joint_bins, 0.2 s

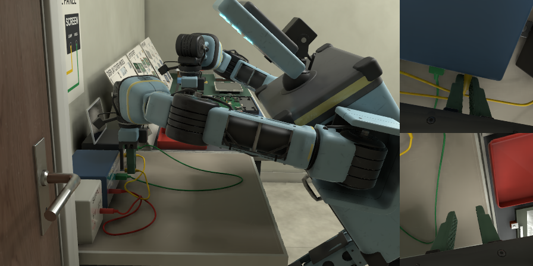R joints 144 57 -81 120 -69 106 -113, 424 -258 949, 0 0 -100, -1 -100 0, 32. L joints 138 -4 -99 60 105 -89 63, 577 -57 842, -1 1 -100, 0 -100 -1, 11. Torso joints 257. Base. Camera 414 1058 1289, -2 -96 -29, -100 1 2

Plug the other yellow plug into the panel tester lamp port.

128 128 128 128 128 128 128 73 127 127 128 123 128 127 125 0 128 128 128 128
